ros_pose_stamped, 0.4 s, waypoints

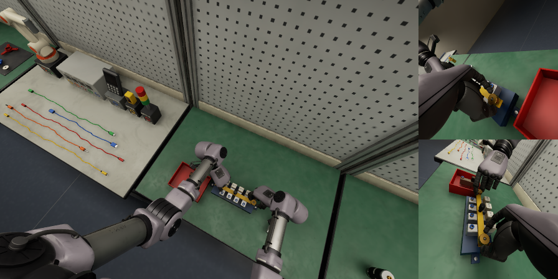R 421 -100 909, -16 5 -99, 47 88 -3, 15, tips 12 25 124, 22 67 125, 5 44 65, -12 42 57, -27 39 53. L 420 85 907, 7 -7 -100, 50 87 -3, 15, tips 14 -26 124, 22 -67 125, 5 -44 65, -12 -41 57, -27 -39 53. Base. Camera 215 29 1806, 39 21 -90, 47 -88 0
right_pose: {position: {x: 0.4215, y: -0.1002, z: 0.9091}, orientation: {x: -0.241, y: -0.967, z: -0.004, w: 0.081}}
right_gripper: {position: 0.0150}
right_thumb: {thumb_x: 0.0122, thumb_y: 0.0251, thumb_z: 0.1240}
right_index: {index_x: 0.0222, index_y: 0.0667, index_z: 0.1249}
right_middle: {middle_x: 0.0050, middle_y: 0.0435, middle_z: 0.0653}
right_ring: {ring_x: -0.0116, ring_y: 0.0418, ring_z: 0.0572}
right_little: {little_x: -0.0274, little_y: 0.0389, little_z: 0.0530}
left_pose: {position: {x: 0.4197, y: 0.0854, z: 0.9066}, orientation: {x: 0.255, y: 0.966, z: -0.027, w: 0.041}}
left_gripper: {position: 0.0148}
left_thumb: {thumb_x: 0.0136, thumb_y: -0.0258, thumb_z: 0.1244}
left_index: {index_x: 0.0223, index_y: -0.0674, index_z: 0.1254}
left_middle: {middle_x: 0.0050, middle_y: -0.0439, middle_z: 0.0647}
left_ring: {ring_x: -0.0116, ring_y: -0.0410, ring_z: 0.0570}
left_little: {little_x: -0.0275, little_y: -0.0391, little_z: 0.0531}
base: {forward: 0.0000, left: 0.0000, turn_left: 0.000}

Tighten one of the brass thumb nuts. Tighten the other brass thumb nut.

right_pose: {position: {x: 0.4210, y: -0.0961, z: 0.9068}, orientation: {x: 0.191, y: -0.981, z: -0.018, w: -0.026}}
right_gripper: {position: 0.0161}
right_thumb: {thumb_x: 0.0141, thumb_y: 0.0246, thumb_z: 0.1240}
right_index: {index_x: 0.0221, index_y: 0.0672, index_z: 0.1249}
right_middle: {middle_x: 0.0050, middle_y: 0.0435, middle_z: 0.0713}
right_ring: {ring_x: -0.0116, ring_y: 0.0404, ring_z: 0.0640}
right_little: {little_x: -0.0274, little_y: 0.0376, little_z: 0.0585}
left_pose: {position: {x: 0.4209, y: 0.0906, z: 0.9084}, orientation: {x: -0.176, y: 0.982, z: -0.002, w: -0.068}}
left_gripper: {position: 0.0159}
left_thumb: {thumb_x: 0.0147, thumb_y: -0.0244, thumb_z: 0.1244}
left_index: {index_x: 0.0222, index_y: -0.0672, index_z: 0.1254}
left_middle: {middle_x: 0.0050, middle_y: -0.0439, middle_z: 0.0687}
left_ring: {ring_x: -0.0116, ring_y: -0.0400, ring_z: 0.0611}
left_little: {little_x: -0.0275, little_y: -0.0381, little_z: 0.0561}
